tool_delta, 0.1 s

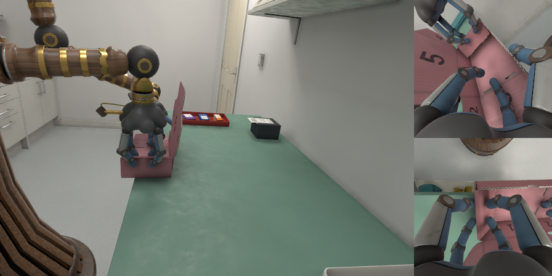R -162 340 682, -2 99 12, 58 -9 81, 45, tips 0 -37 179, 29 -7 175, -3 27 176, -38 0 179. L -181 349 882, 18 42 -89, -98 2 -19, 153, tips 0 87 179, 8 0 178, 9 -86 180, -33 4 178. Base. Camera 1266, 3 36 93, 100 -9 0

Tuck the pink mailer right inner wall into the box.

R495497524505495500506t500500499i502506503m502506502r500500500 L494504503500506497485t500495500i499500499m501504500r488504502 B500500500
